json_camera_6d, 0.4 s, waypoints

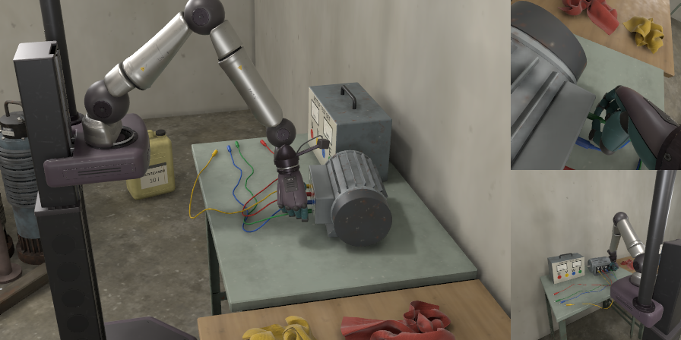R 132 118 1812, 24 62 74, 2 76 -65, 0, tips 16 35 106, 19 55 108, 6 45 62, -11 43 56, -22 42 51. Base. Camera 1010, -2 -89 -46
{"arm": {"position": [0.132, 0.118, 1.812], "rotation": [0.971, -0.169, -0.171, 0.019, 0.764, -0.645], "gripper": 0.000, "thumb": [0.016, 0.035, 0.106], "index": [0.019, 0.055, 0.108], "middle": [0.006, 0.045, 0.062], "ring": [-0.011, 0.043, 0.056], "little": [-0.022, 0.042, 0.051]}, "base": [0.000, 0.000, 0.000]}

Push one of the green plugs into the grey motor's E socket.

{"arm": {"position": [0.148, 0.115, 1.812], "rotation": [0.969, -0.175, -0.175, 0.022, 0.765, -0.643], "gripper": 0.000, "thumb": [0.021, 0.060, 0.089], "index": [0.025, 0.030, 0.087], "middle": [0.006, 0.045, 0.062], "ring": [-0.011, 0.044, 0.056], "little": [-0.022, 0.042, 0.050]}, "base": [0.000, 0.000, 0.000]}
